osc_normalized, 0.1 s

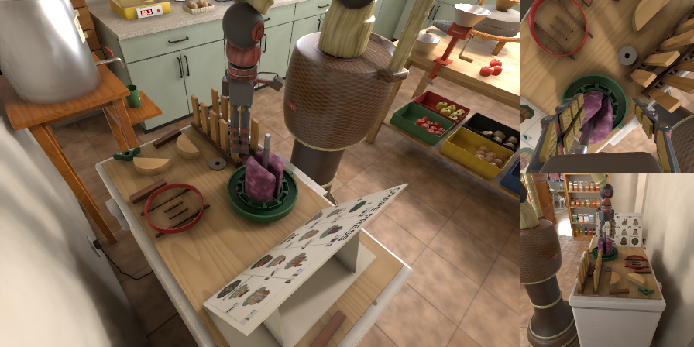R 499 191 203, 0 0 -100, -51 -86 0, 82. Base. Camera 746 709 674, -35 -58 -73, -88 46 6

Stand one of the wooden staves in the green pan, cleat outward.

[-0.025, -0.133, -0.013, -0.003, -0.004, -0.276, 0.29, 0.000, 0.000, 0.000]
